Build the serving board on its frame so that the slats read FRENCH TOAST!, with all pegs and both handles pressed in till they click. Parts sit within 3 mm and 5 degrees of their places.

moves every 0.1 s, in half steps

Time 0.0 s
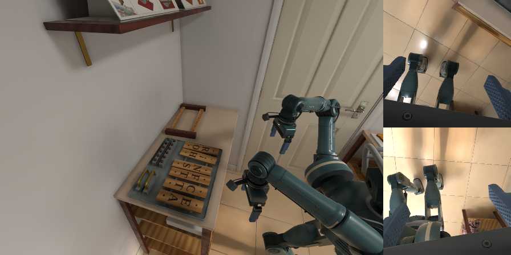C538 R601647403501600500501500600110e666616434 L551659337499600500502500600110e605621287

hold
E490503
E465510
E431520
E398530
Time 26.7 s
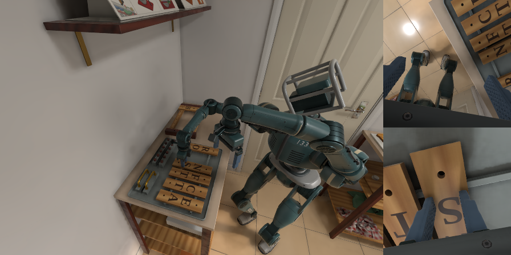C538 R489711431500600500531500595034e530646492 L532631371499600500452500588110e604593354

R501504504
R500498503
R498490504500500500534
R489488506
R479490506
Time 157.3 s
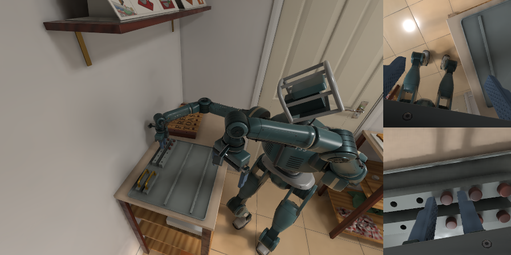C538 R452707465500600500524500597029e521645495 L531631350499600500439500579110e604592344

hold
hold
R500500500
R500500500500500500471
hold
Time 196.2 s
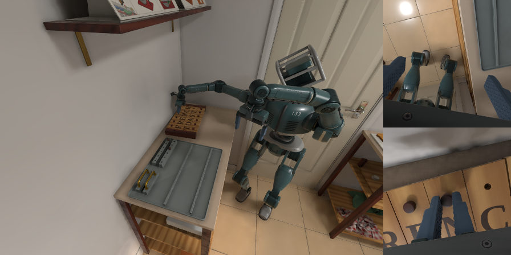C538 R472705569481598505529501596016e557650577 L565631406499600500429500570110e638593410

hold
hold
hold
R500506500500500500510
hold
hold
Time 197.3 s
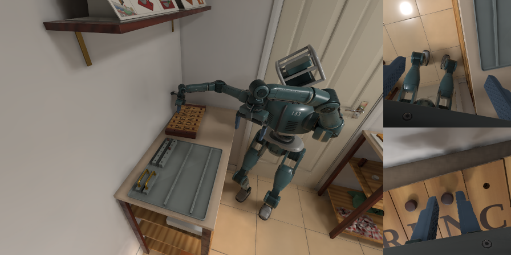C538 R472703569481598505529501596020e557650577 L565631406499600500429500570110e638593410

R492494501
R494500502502500499500
hold
hold
R500500500500500500488
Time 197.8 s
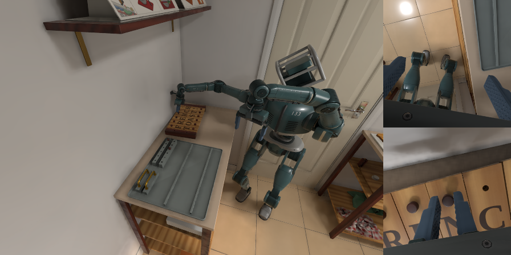C538 R471702570482598506529500596019e555649576 L565631406499600500429500570110e638593410

hold
hold
hold
R500506500
R500516500
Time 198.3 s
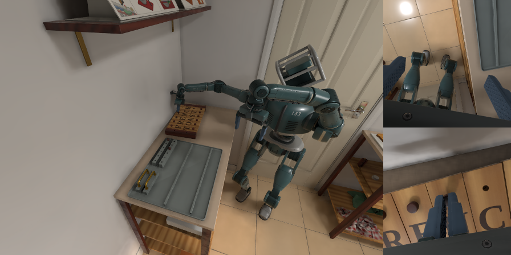C538 R471702570482598505529500596005e555649576 L565631406499600500429500570110e638593410

R500524500
R500528500
R501536502
R499540503
R499532503
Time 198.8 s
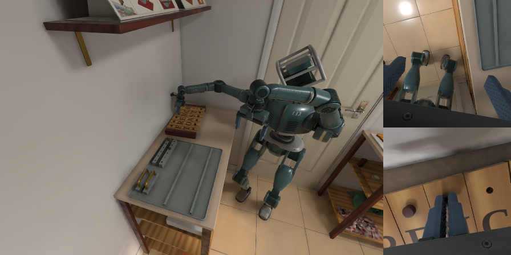C538 R471706570481598505529500596005e555649576 L565631406499600500429499570110e638593410

hold
hold
hold
hold
R499506503
R498482494501500497524
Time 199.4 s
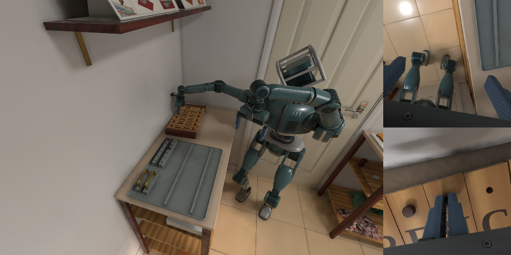C538 R471706570482598506529500596005e555649576 L565631406499600500429500570110e638593410

R496472461
R496470420500498500500
R494486391
R489498385500498500500
R491500384
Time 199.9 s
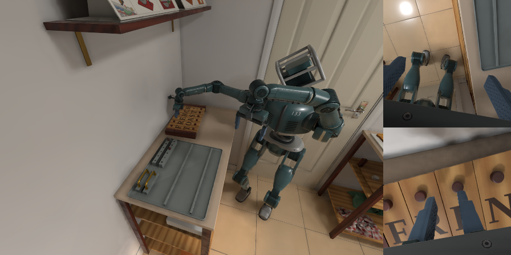C538 R469702547482598506528499596029e550648571 L565631406499600500429500570110e638593410

R492498381498498501500
R493500383
R490500382e458486445 Le500498500
R490500380500498500500
R488496383
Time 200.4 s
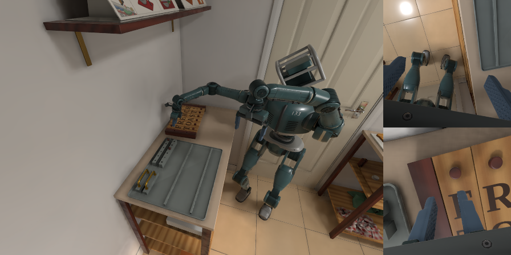C538 R467702516482598505527500596029e540645558 L565631406499600500429500570110e638592410

R492502381500498500500
R491500384
R492500381500498500500
R492498381
R492500381498498501500
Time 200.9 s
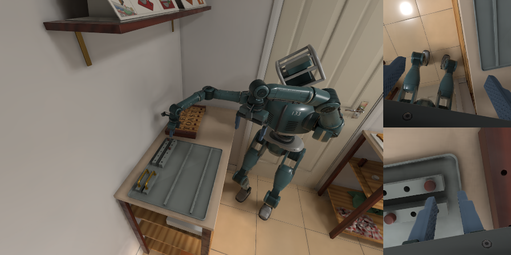C538 R465702485482598505526499597029e530643536 L565631406499600500429500570110e638592410

R492500386498498501500
R491500397
R494500408500498500500
R496500437
R498500460
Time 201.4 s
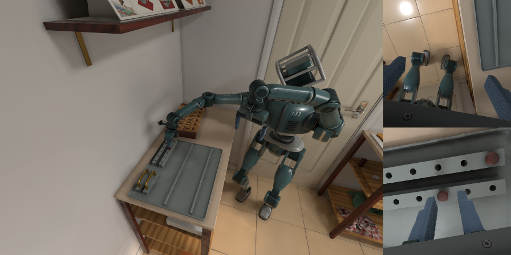C538 R463702463483598505524500597029e528644513 L565631406499600500429500570110e638592410

R498500484
hold
hold
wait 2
R500508500501498502500
R500518500
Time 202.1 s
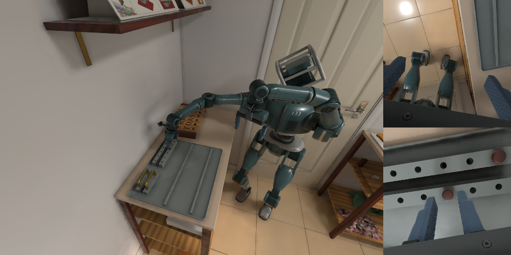C538 R463703461481598505524500597029e528644510 L565631406499600500429500570110e638593410

R498526501
R498528501
R500522500
R500518500
hold
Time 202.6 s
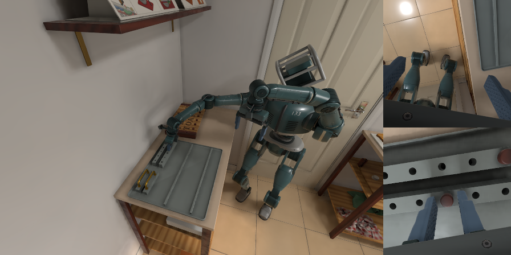C538 R463709462481598505524500597029e528647510 L565631406499600500429500570110e638593410

hold
hold
R500500500500500500471
hold
hold
hold
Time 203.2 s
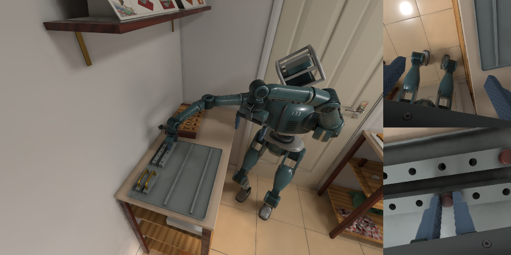C538 R463709462481598505524500597016e528647510 L565631406499600500429500570110e638592410

hold
hold
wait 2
R502478499e501484504
R502456499e502474506
R500442500e501470502
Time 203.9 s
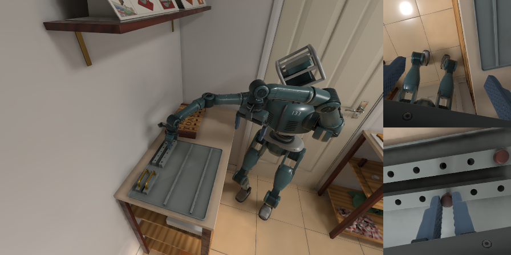C538 R463704461481598505524500597016e528644511 L565631406499600500429500570110e638592410

R500448506
R504460533500502500500
R507476566500504500500
R508488595500506500500
R509496605500504500500
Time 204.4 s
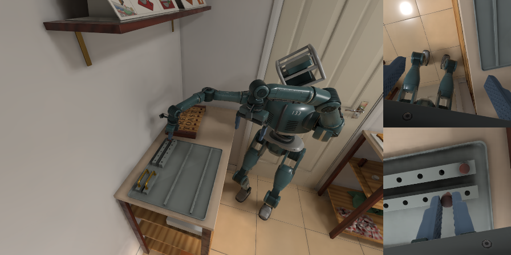C538 R464695476481598505526500596016e528640523 L565631406499600500429500570110e638592410

R511500609500504500500
R511502611500506500500
R511500611499506498500
R511500611499506498500
R511500609
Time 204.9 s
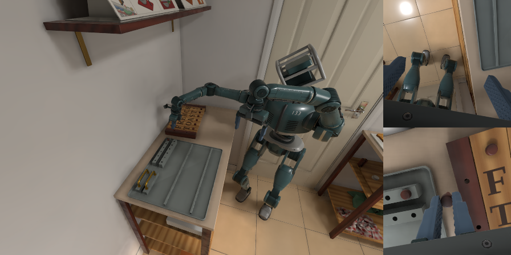C538 R467695505482598505531501595016e534642548 L565631406499600500429500570110e638592410

R509502612502506499500
R511500611
R511500611500506500500
R511500609500506500500
R511502611500506500500
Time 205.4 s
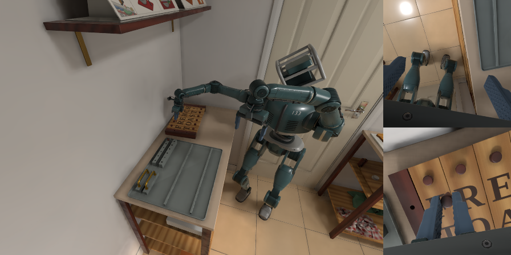C538 R470695534482598506535500594016e545646565 L565631406499600500429500570110e638592410

R511502611500506500500e541518547
R511500611e540520539
R511500609502504499500e537520531
R511500611502506499500
R511502609500506500500
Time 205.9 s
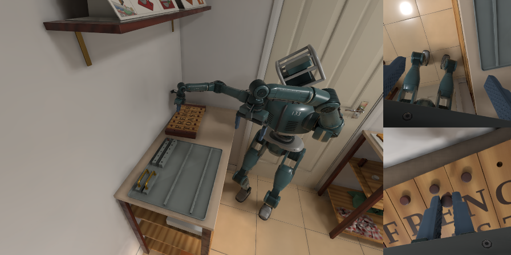C538 R473695559482598507538500592016e554650575 L565631406499600500429500570110e638593410

R511502609500506500500
R510500595
R508500578502504499500
R506500555
R504500533
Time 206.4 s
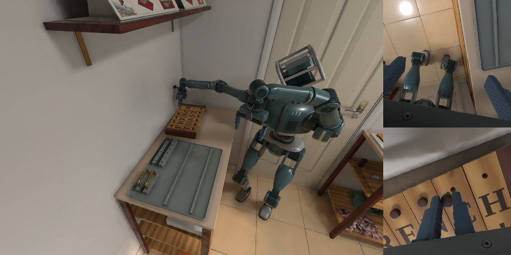C538 R475695583483598508542500591016e559651579 L565631406499600500429500570110e638593410

R502500516
hold
hold
hold
R502512499
R502526499501500502500e510510505
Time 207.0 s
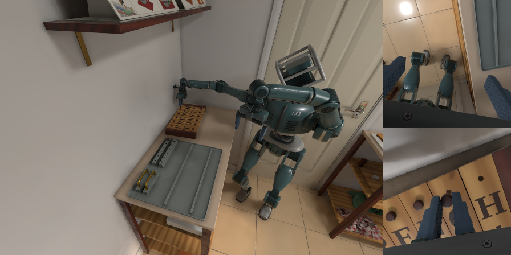C538 R475696584483598508542500591016e559651579 L565631406499600500429500570110e638593410

R503530501e508510505
R500526500e505506502
R500520500e500502500
R499518498
R500516500
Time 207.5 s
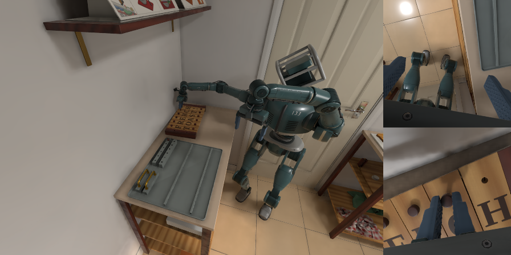C538 R475703584482598509542500591016e560653580 L565631406499600500429500570110e638592410

R500516500
R500516500
R500518500
R498514501
hold
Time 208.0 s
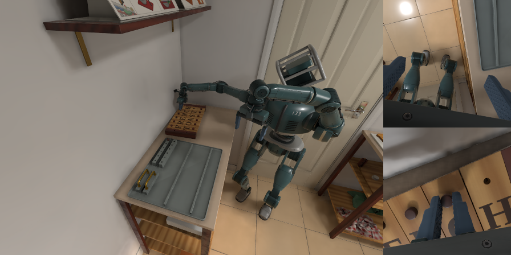C538 R475705584482598509542500591016e561653580 L565631406499600500429500570110e638592410

hold
hold
R500508500500500500510
R500508500500500500509
hold
hold
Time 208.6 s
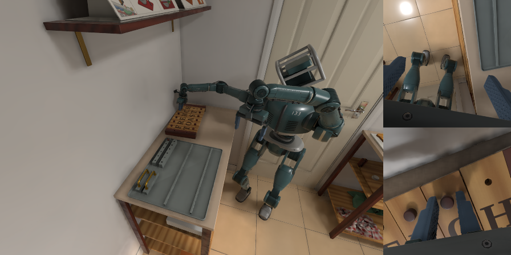C538 R475706584482598509542500591025e561653580 L565631406499600500429500570110e638592410

R500490500
R500476500
R498472501499500498495
R494482502
R493494503
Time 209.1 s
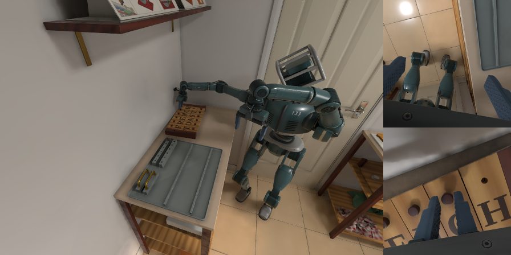C538 R475702584482598508542500591020e560652579 L565631406499600500429500570110e638592410

hold
hold
hold
R500500500498500501487
hold
hold
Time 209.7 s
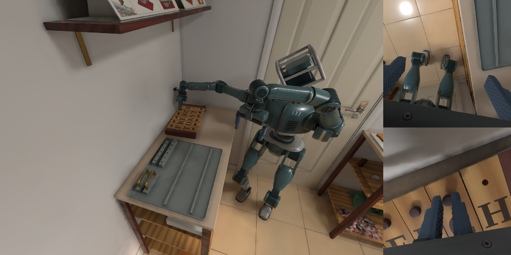C538 R474702584482598507542501591009e559652579 L565631406499600500429500570110e638592410

hold
R500506500
R501518502
R501526502
R500528500
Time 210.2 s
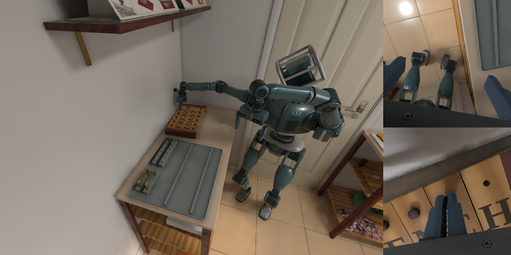C538 R475704584482598507542501591004e559652579 L565631406499600500429500570110e638592410

R499538503
R499542503
R499534503
hold
hold
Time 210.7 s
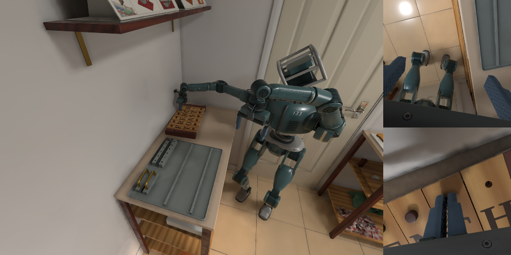C538 R475706584481598508542501591004e559652579 L566631406499600500429499570110e638592410

hold
hold
R499506503e500508500
R499482496500500496525
R492472462500498500500
R489472423501496502500
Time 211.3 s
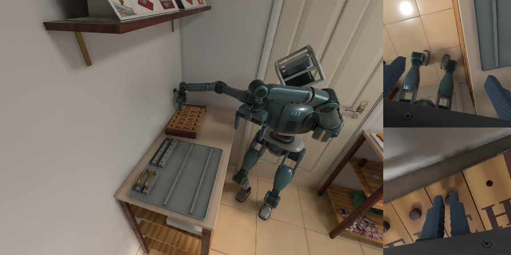C538 R474704582483598508542500591014e559652579 L564631406500600500429500570110e638593411

R485486401500494500500
R479496392500494500500
R480500390500494500500
R482498389500494500500
R483498391498494501500
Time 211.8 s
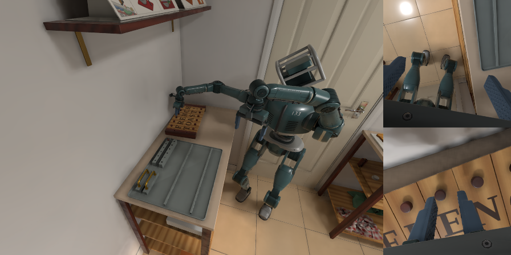C538 R470702554482598507537500593029e551649572 L565631406499600500429500570110e638593410

R480500390498494501500
R482500389500494500500
R482500389500494500500
R481500392500494500500e461484440
R481500392500494500500e458480432
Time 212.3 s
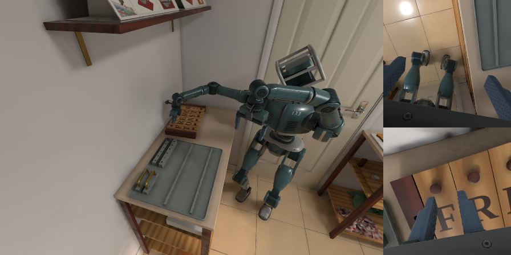C538 R465702526482598506532500595029e540645559 L565631406499600500429500570110e638592410

R482498389498494501500e462480431
R483498391498494501500
R482498389500494500500
R483500391500492500500
R484500406
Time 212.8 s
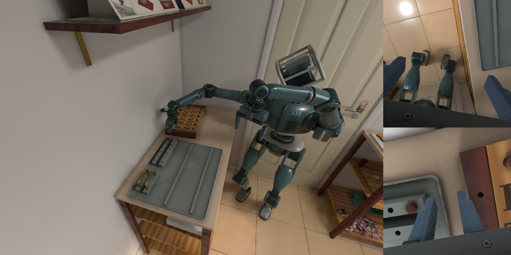C538 R460702497482598505527500596029e531642539 L565631406499600500429500570110e638592410

R488500421500496500500
R492500443500496500500
R495500463
R497500486
hold
